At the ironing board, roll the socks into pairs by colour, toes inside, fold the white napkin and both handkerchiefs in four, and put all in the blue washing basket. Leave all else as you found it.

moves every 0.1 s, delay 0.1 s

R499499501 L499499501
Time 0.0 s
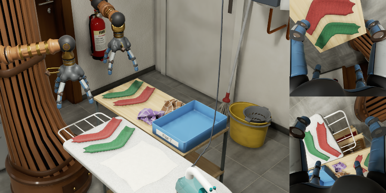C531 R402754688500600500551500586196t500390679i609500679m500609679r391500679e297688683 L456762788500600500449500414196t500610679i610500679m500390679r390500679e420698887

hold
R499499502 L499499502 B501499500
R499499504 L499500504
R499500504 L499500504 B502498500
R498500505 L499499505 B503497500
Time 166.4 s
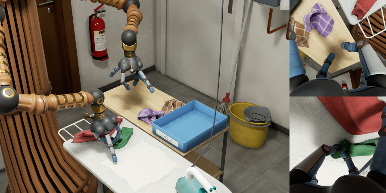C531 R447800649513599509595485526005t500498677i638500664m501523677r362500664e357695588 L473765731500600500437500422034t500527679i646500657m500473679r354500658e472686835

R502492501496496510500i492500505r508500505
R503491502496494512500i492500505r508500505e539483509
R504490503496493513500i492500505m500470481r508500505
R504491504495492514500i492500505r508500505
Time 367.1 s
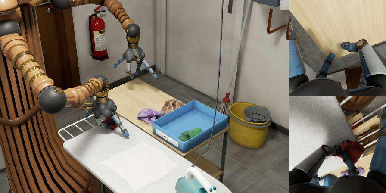C531 R441800684505599511560489579001t500502675i638500664m500522675r365500667e402697585 L477780790500600500450500414034t500527679i646500657m500473679r354500658e428687880

Ri492500506m500473484r504500503
R498501499500499501500i492500505r506500504
Rt500515488i494500504m500474484r504500503
R498500499501500499500t500501495i501500499m500484491r498500498
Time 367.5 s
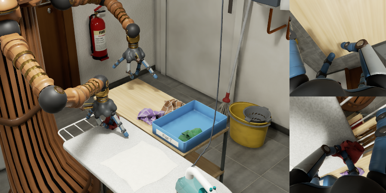C531 R441800684504599511559489580001t500502675i629500670m500522675r371500671e402697585 L477780790500600500450500414034t500527679i646500657m500473679r354500658e428687880

R498500499502500498500t500478503i512500492m500503500r492500494
R498500500503500498500t500465504i516500488m500515504r484500487
R499499500503500498500t500468504i514500489m500520505r485500488
R499498500503500498500t500479502m500520505
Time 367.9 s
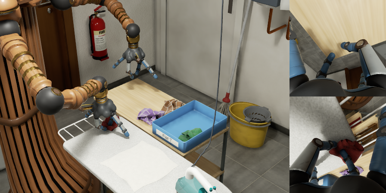C531 R441800684507599515559484579037t500474677i643500660m500530677r358500661e398697582 L476780790500600500450500414034t500527679i646500657m500473679r354500658e428687880

R499500500503500498500t500483502m501515503
R499500500503501498500t500486502i501500499m501510502r499500499
R499500500503501498500t500486503
R499500500503500498500t500488503m500499500
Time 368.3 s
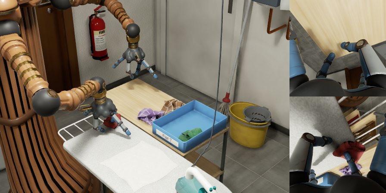C531 R441799685510598519559479578062t500463676i646500657m500545680r354500658e395698581 L477780790500600500450500414034t500527679i646500657m500473679r354500658e428687880

R499500499503500498500m500495499
R499500499503500497500t500491504m500493499
R499499500504500497500
R499499500504500498500t500493504
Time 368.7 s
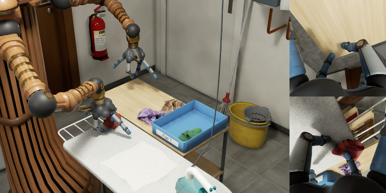C531 R442798685513596523558474577060t500459678i646500657m500539679r354500658e391699579 L476780790500600500450500414034t500527679i646500657m500473679r354500658e428688880

R499500500504500498500t500495503
R499500501504500497500t500496503
R500500501504501497500t500497503
R500500501504501498500t500499502
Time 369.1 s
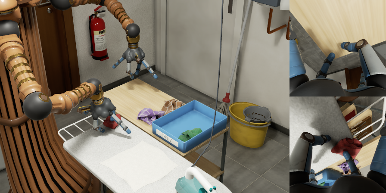C531 R442797685516595527557469576061t500457680i646500657m500538679r354500658e387700577 L476780790500600500450500414034t500527679i646500657m500473679r354500658e428688879

R500500502504500497500t500500501
R500499502504500497500t500501500
R500498502504500497500t500501500
R500497502504500497500t500502499
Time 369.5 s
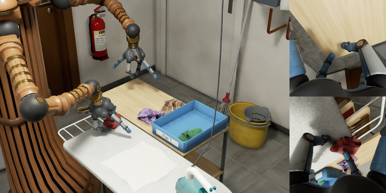C531 R443796686520593531556463574060t500458681i646500657m500538679r354500658e384701575 L477780790500600500450500414034t500527679i646500657m500473679r354500658e428688880

R500496501504500498500t500503499
R499497499t500503499
R499498499501500499500t500502499
hold
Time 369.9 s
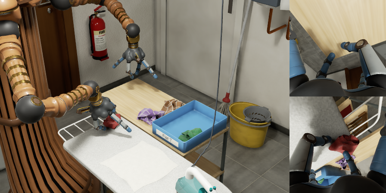C531 R443795687521591534556460573057t500462680i646500657m500538679r354500658e381701574 L476780790500600500450500414034t500527679i646500657m500473679r354500658e428687880

R499500500
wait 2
R499500500499500500500
R499501500498500501500
R499502500496500503500
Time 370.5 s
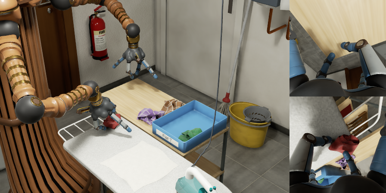C531 R443795687521592533556461573056t500462679i646500657m500538679r354500658e382701575 L477780790500600500450500414034t500527679i646500657m500473679r354500658e428687880

R500503501493500505500
R501504502492500506500
R501505502491499506500
R500506501491499506500
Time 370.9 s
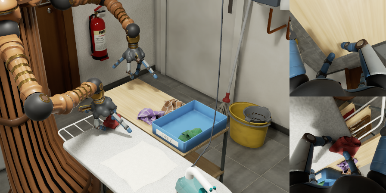C531 R443797687514596524558472577056t500462679i646500657m500538679r354500658e394700580 L477780790500600500450500414034t500527679i646500657m500473679r354500658e428687880

R499506501492500506500e530493518
R499505501493500505500e525495516
R499504501495500503500
R499504500498500502500
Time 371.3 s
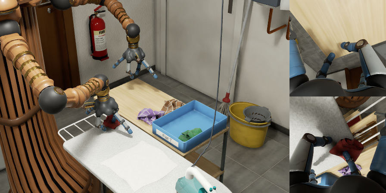C531 R443799688506599513559487579055t500464678i646500657m501538679r354500658e404698587 L477780790500600500450500414034t500527679i646500657m500473679r354500658e428688880

Rm499500500
R498503499500500500500t500497501
hold
Rt500496502
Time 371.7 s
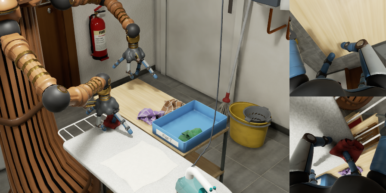C531 R443799687504599511559489580054t500464678i646500657m500538679r354500658e405697587 L476780790500600500450500414034t500527679i646500657m500473679r354500658e428688880

hold
Rt500502501m499495500
Rt500503501
Rt500503501
Rt500504501m500494500
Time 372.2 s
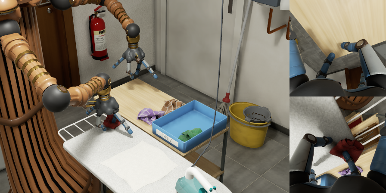C531 R443799687504599511560489580050t500466679i646500657m500536679r354500658e405697587 L476780790500600500450500414034t500527679i646500657m500473679r354500658e428688880

Rt500504500
Rt500505500m500494500
Rt500505500m500499499
Rt500504500m500499499
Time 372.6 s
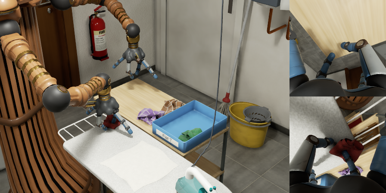C531 R444799688504599511559488580042t500472679i646500657m500533680r354500658e405698587 L477780790500600500450500414034t500527679i646500657m500473679r354500658e428688880

Rt500505500
Rt500504500m500499500
Rt500504500m500499500
Rt500504500
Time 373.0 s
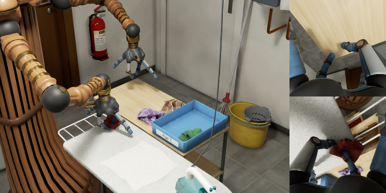C531 R444800688504599512559488580037t500478679i646500657m500534679r354500658e404698587 L477780790500600500450500414034t500527679i646500657m500473679r354500658e428688880

Rt500504500
Rt500504500
Rt500504500
Rt500504500
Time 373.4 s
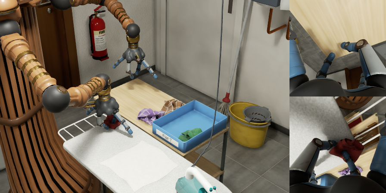C531 R444800688505599512559488579032t500482679i646500657m500534679r354500658e404698587 L477780790500600500450500414034t500527679i646500657m500473679r354500658e428688880

Rt500504500
Rt500505500
Rt500505500
Rt500505500
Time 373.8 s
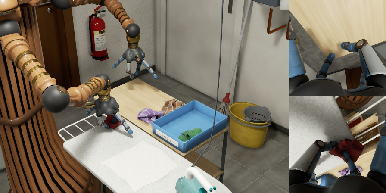C531 R444800688505599512559488579027t500488679i646500657m500534679r354500658e404698587 L477780790500600500450500414034t500527679i646500657m500473679r354500658e428688880

Rt500505500
Rt500505500
Rt500505500
Rt500506501
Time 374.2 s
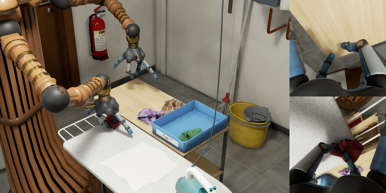C531 R444800688505599512559488579021t500494679i646500657m500534679r354500658e404698587 L477780790500600500450500414034t500527679i646500657m500473679r354500658e428688880

Rt500507497i499500501m500490496r501500501
Rt500514489i494500505m500477489r507500506
Rt500521482i492500506m500466481
Ri492500506m500471484r508500506
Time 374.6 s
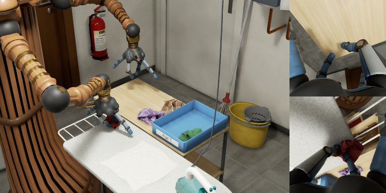C531 R443800687504599512560488579004t500502675i643500660m500525675r357500660e404698587 L477780790500600500450500414034t500527679i646500657m500473679r354500658e428688880

Ri492500506r508500506
Rt500516488i492500506r508500506
Ri492500505r508500505
R498500499i492500505r508500505
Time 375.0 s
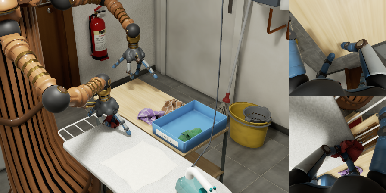C531 R443800687504599511560488580003t500502675i633500667m500524675r367500668e404698587 L477780790500600500450500414034t500527679i646500657m500473679r354500658e428688880

Ri492500505r508500505
Ri492500505r508500505
Ri492500504r509500505
Ri491500504
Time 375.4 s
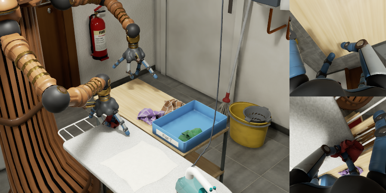C531 R443800687504599511559488580003t500502675i624500673m500524675r376500674e404698587 L477780790500600500450500414034t500527679i646500657m500473679r354500658e428688880

R498500499i493500503
Rr503500501
Rr503500501
Rr503500501
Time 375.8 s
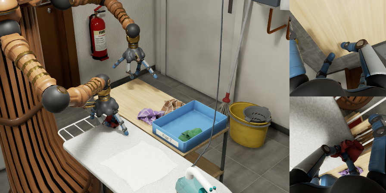C531 R443800687504599511559488580003t500502675i616500676m500524675r384500677e404698587 L477780790500600500450500414034t500527679i646500657m500473679r354500658e428688880

hold
R498500499
hold
hold
R499500498
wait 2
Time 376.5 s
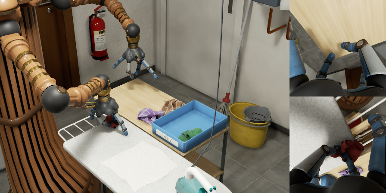C531 R443800687504599511559488580002t500502675i616500676m500524675r384500677e404698587 L477780790500600500450500414034t500527679i646500657m500473679r354500658e428688880

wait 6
R498499500
R498496500499500500500
R499492500498500501500
R500489501498500502500
R500486502498499502500
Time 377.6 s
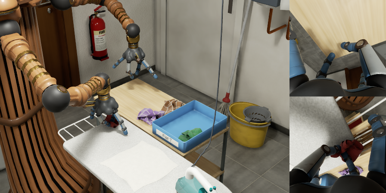C531 R443798687503599510560490580002t500502675i616500677m500524675r384500677e406696587 L477780790500600500450500414034t500527679i646500657m500473679r354500658e428688880

R501484501497498501500
R501484501498498501500
R501484501498497502500
R501484501498496502500
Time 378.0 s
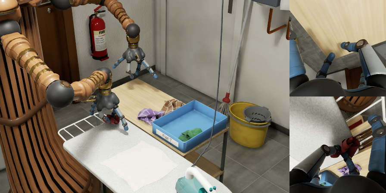C531 R444791688501600507558494581002t500502675i616500677m500524675r384500677e410691589 L477780790500600500450500414034t500527679i646500657m500473679r354500658e428688880

R502484501498496501500e511485504
R503484502498496501500
R503484501498496501500
R503486500499497501500
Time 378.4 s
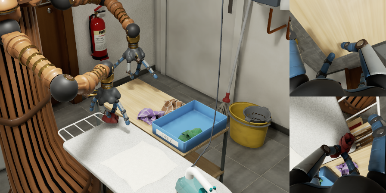C531 R445784688499600503552498585002t500502675i616500677m499524675r384500677e414685591 L477780790500600500450500414034t500527679i646500657m500473679r354500658e428687880

R502488501499497501500
R501491500
R501494500
hold
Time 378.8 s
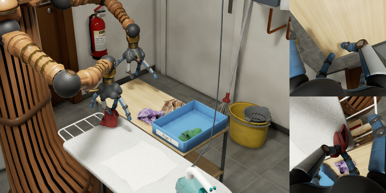C531 R446780688497600502550500587002t500502675i616500677m499523675r384500677e416683592 L477780790500600500450500414034t500527679i646500657m500473679r354500658e428687880

hold
hold
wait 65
R499501499500499500500
R499503498
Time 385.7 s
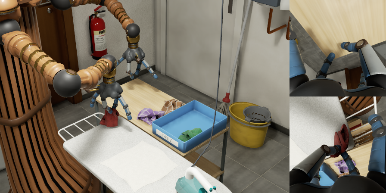C531 R447780688497600502549500587002t500502675i616500677m499524675r384500677e416683592 L477780790500600500450500414034t500527679i646500657m500473679r354500658e428687880

R498505497501499499500
R498507495502498499500
R498509494502498499500
R498510493502498498500
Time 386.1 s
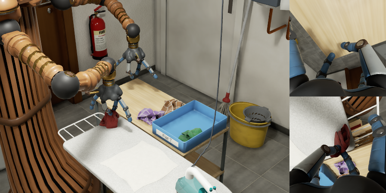C531 R447783687498600504547498588003t500502675i616500677m499524675r384500677e414685590 L477780790500600500450500414034t500527679i646500657m500473679r354500658e428687880

R498510491503498498500
R499509490e489502490
R499508489502499499500e490500491
R499507489503499498500e488501490
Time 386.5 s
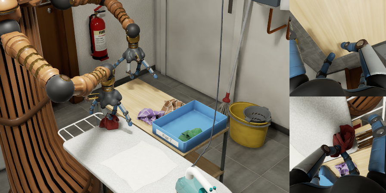C531 R446787683500600507544493589003t500502675i616500677m499524675r384500677e409686586 L477780790500600500450500414034t500527679i646500657m500473679r354500658e428687880

R499506489503499499500
R498504489502499499500
R499503492
R499502495
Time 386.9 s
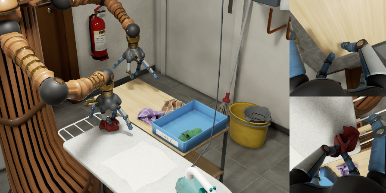C531 R446790679501599510543490590003t500502675i616500677m499524675r384500677e404686582 L477780790500600500450500414034t500527679i646500657m500473679r354500658e428688880

hold
hold
hold
hold
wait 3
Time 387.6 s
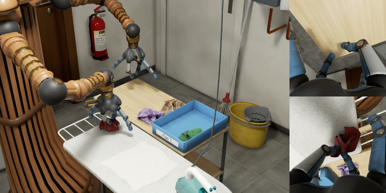C531 R446790678501599510543490590003t500502675i616500677m499524675r385500677e403686582 L477780790500600500450500414034t500527679i646500657m500473679r354500658e428688880

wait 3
R499500498501500500500
R499500497
R498502494501499499500
R498503492502499498500
R499504491503500499500
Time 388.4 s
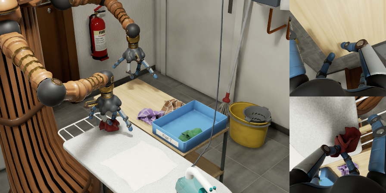C531 R446791677502599512543489590003t500502675i616500677m499524675r385500677e400687580 L477780790500600500450500414034t500527679i646500657m500473679r354500658e428688880

R499505490503500499500
R498507490503499499500
R498507491502499498500
R499507491502499498500
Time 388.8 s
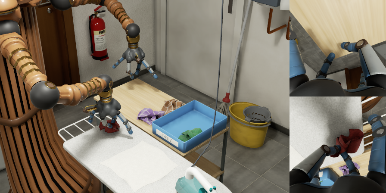C531 R446794673503599516542484590003t500502675i616500677m499524675r384500677e395688576 L477780790500600500450500414034t500527679i646500657m500473679r354500658e428688880

R499507492503499499500
R499507493
R498506494502499499500
R499504496
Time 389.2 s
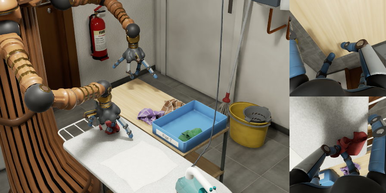C531 R446797670505598519540481589003t500502675i616500677m499524675r385500677e390689574 L477780790500600500450500414034t500527679i646500657m500473679r354500658e428688880

R499502497
Rm501474485
R499500499
hold
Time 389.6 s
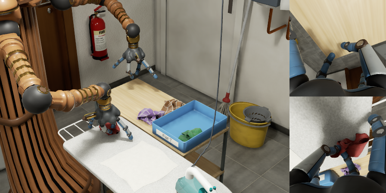C531 R446798669505598520540480590003t500502675i616500677m499524675r385500677e390690574 L477780790500600500450500414034t500527679i646500657m500473679r354500658e428688880

hold
R499497501499500500500t500517487
R498493503498499501500
R498487506496498502500
R498482509493497502500
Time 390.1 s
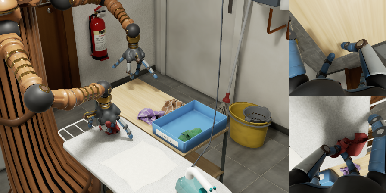C531 R446795670503599517539483591003t500502675i616500677m499524675r385500677e393688575 L476780790500600500450500414034t500527679i646500657m500473679r354500658e428688880

R496478511491497503500e532480515
R496475510491496503500
R498474506492494503500
R498473502494491503500
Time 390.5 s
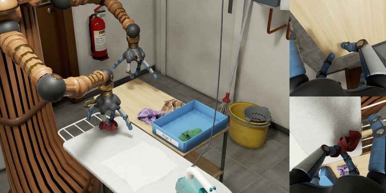C531 R445784674499600504533497594002t500502675i616500677m499524675r385500677e406679582 L477780790500600500450500414034t500527679i646500657m500473679r354500658e428687880

R497472500496488502500
R496472498499486501500
R495471497500484500500e502474498
R495471495500484500500e501471498
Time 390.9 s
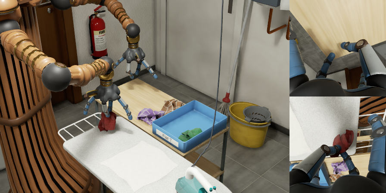C531 R444772673497600500512500599002t500502675i616500677m498523675r385500677e409667582 L477780790500600500450500414034t500527679i646500657m500473679r354500658e428688880

R494472496500484500500
R494474495500484500500
R493476495500484501500
R493479494500485501500
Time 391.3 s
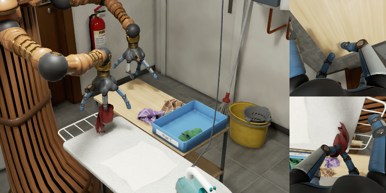C531 R442760672497600500487500599002t500502675i616500677m498523675r385500677e407657580 L477780790500600500450500414034t500527679i646500657m500473679r354500658e428688880

R493481494500485500500
R493482493500484500500
R492482492500484500500e493481497
R492482491500485500500
